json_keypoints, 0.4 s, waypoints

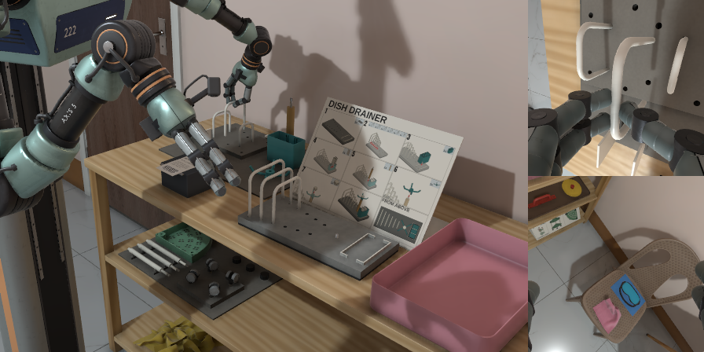R 504 -286 1212, 65 -9 -75, 41 -79 45, 126, tips 0 -75 146, 12 74 147, -12 74 147. L 107 770 947, -41 14 -90, 83 -35 -43, 3, tips 0 10 146, 12 -10 147, -12 -10 147. Base. Camera 819 -1025 1606, -29 85 -43, 95 33 1
{"right": {"points": [426.1, -274.6, 1302.4, 474.0, -228.3, 1178.7, 534.2, -343.7, 1245.1], "thumb": [0.0, -74.9, 145.6], "index": [11.5, 73.7, 146.7], "middle": [-11.5, 73.7, 146.7]}, "left": {"points": [156.0, 753.3, 1055.0, 116.3, 765.8, 941.8, 97.0, 774.1, 951.9], "thumb": [0.0, 10.3, 145.6], "index": [11.5, -10.1, 146.8], "middle": [-11.5, -10.2, 146.6]}, "base": [0.0, 0.0, 0.000]}

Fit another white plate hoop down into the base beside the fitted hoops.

{"right": {"points": [427.3, -274.8, 1301.4, 475.0, -227.8, 1177.9, 535.6, -343.2, 1243.8], "index": [11.5, 73.6, 146.8], "middle": [-11.5, 73.6, 146.8]}, "left": {"points": [173.4, 700.7, 1070.2, 122.4, 685.5, 962.2, 105.3, 690.2, 971.5], "thumb": [0.0, 1.9, 141.9], "index": [11.5, -3.7, 144.1], "middle": [-11.5, -3.7, 143.9]}, "base": [0.3, -0.3, 0.000]}
